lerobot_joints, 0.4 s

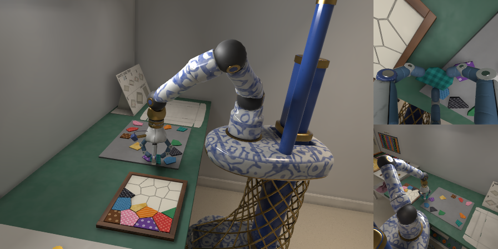R joints -57 53 -60 121 66 50 51, 442 68 45, -1 1 -100, -9 -100 -1, 47, tips 0 -31 134, 27 15 133, -28 15 133. Torso joints 548. Base. Camera 458 964 594, -13 -91 -40, -99 11 9
{"j1.pos": -57.5, "j2.pos": 53.4, "j3.pos": -60.2, "j4.pos": 120.8, "j5.pos": 66.4, "j6.pos": 50.4, "j7.pos": 50.5, "grip.pos": 33, "thumb_x.pos": 0.0, "thumb_y.pos": -31.4, "thumb_z.pos": 134.3, "index_x.pos": 27.3, "index_y.pos": 14.6, "index_z.pos": 132.7, "middle_x.pos": -27.9, "middle_y.pos": 15.4, "middle_z.pos": 133.2, "t1.pos": 548.1, "forward.pos": 0.0, "left.pos": 0.0, "turn_left.pos": 0.0}

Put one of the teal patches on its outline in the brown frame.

{"j1.pos": -71.0, "j2.pos": 58.4, "j3.pos": -59.1, "j4.pos": 110.6, "j5.pos": 65.6, "j6.pos": 54.5, "j7.pos": 78.0, "grip.pos": 22, "thumb_x.pos": 0.0, "thumb_y.pos": -29.7, "thumb_z.pos": 133.2, "index_x.pos": 20.3, "index_y.pos": 13.6, "index_z.pos": 130.7, "middle_x.pos": -20.7, "middle_y.pos": 12.3, "middle_z.pos": 130.7, "t1.pos": 547.7, "forward.pos": 0.2, "left.pos": 0.1, "turn_left.pos": 0.0}
